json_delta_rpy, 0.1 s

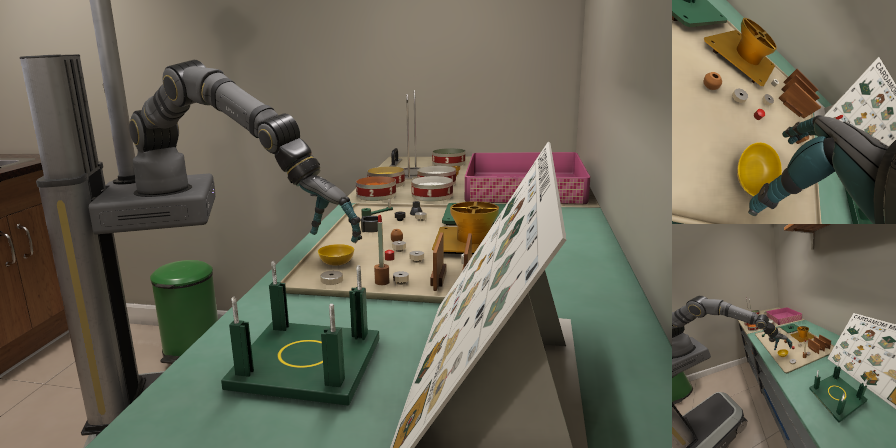R 457 -491 866, 0 0 -100, 77 -64 0, 81, tips 13 -9 104, 20 88 105, 5 87 105. Base. Camera 349 -1549 1203, 10 95 -29, 99 -12 -6

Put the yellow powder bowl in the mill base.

{"arm": {"position": {"x": 0.3, "y": 0.1, "z": -7.6}, "rotation": {"roll": -0.1, "pitch": -0.2, "yaw": -0.3}}}
